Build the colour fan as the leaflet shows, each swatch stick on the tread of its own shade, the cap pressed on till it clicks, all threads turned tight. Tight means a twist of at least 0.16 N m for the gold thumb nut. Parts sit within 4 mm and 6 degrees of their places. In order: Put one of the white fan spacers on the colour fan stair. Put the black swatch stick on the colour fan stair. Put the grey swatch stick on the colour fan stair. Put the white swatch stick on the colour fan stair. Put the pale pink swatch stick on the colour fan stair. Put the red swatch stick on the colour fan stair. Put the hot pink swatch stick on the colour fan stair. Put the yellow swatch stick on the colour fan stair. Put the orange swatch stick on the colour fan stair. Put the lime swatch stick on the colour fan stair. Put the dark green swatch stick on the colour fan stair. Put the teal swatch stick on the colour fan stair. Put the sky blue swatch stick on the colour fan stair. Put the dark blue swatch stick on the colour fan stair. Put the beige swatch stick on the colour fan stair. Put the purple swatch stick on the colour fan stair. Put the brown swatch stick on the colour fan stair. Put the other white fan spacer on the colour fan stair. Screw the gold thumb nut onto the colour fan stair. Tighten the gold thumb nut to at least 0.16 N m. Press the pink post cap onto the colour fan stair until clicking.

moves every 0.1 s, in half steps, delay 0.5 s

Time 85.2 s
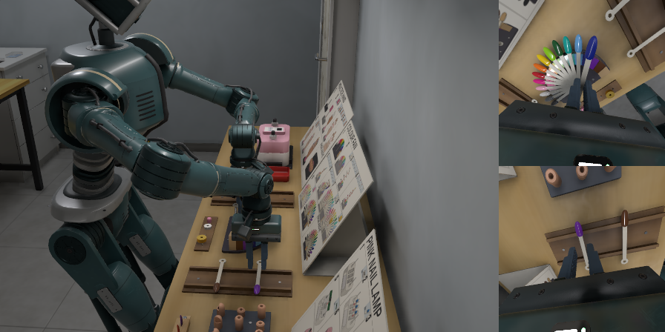C524 R502681505500600500400500509020e462592451 L495671555499600500415499448008e494619630

L500524500e498504501
L500534500e496508502
L500538500
L500536500
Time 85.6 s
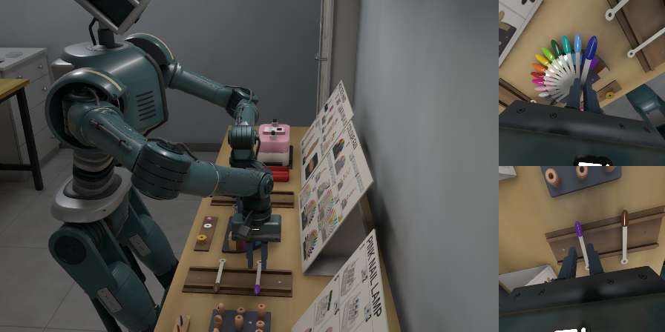C524 R502681505500600500400500509020e462592451 L495672555500600500415500448008e494619630

L500524500
L500516500497500499510
L500506500500500500509
hold
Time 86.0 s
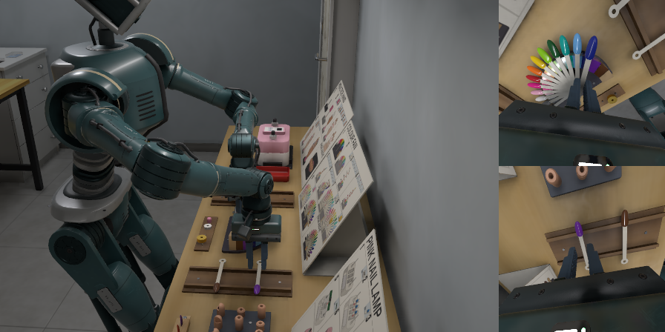C524 R502681505500600500400500509020e462592451 L495678555500600501415500448008e493620629

L500498500500500500500
hold
hold
hold
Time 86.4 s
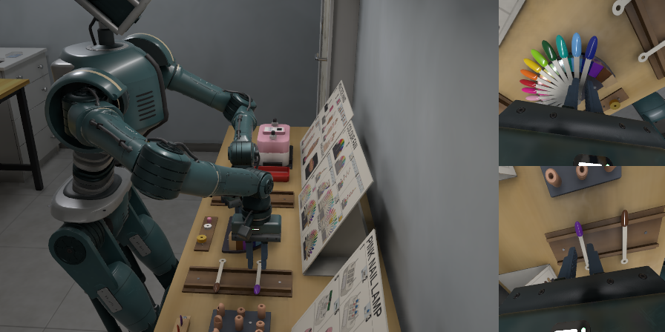C524 R502681505500600500400500509020e462592451 L495683555500600500415500448017e492623630

R502514516 L500474500
R504528535 L501446502500496500503
R504534542 L505430517500478500500
R502532538 L506432536500456500500
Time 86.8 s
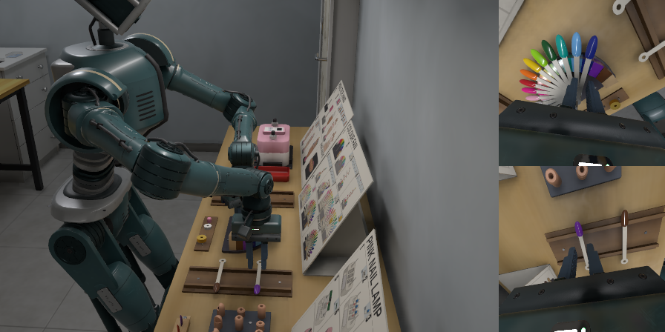C524 R502681505500600500400500509020e462592451 L495683555500600500415500448017e492623630

R501520523 L509458555500434500500
L513490568500416500500e486506566
L513514575500408500500e477514572
R500500500 L514526576500406500500
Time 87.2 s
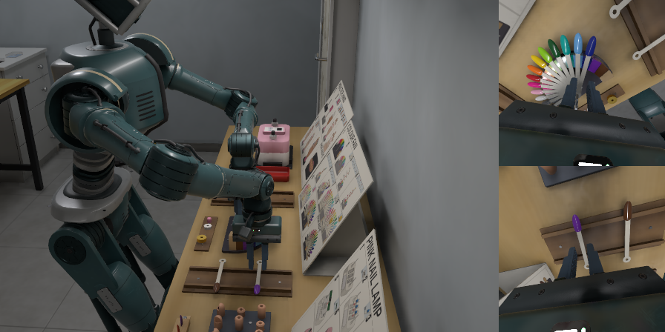C524 R503685510500600500400500509020e465594454 L495675555500600500416500445020e493621630

L514532576500406500500
L515532574500406500500
L515532574500408500500
L513532575500408500500
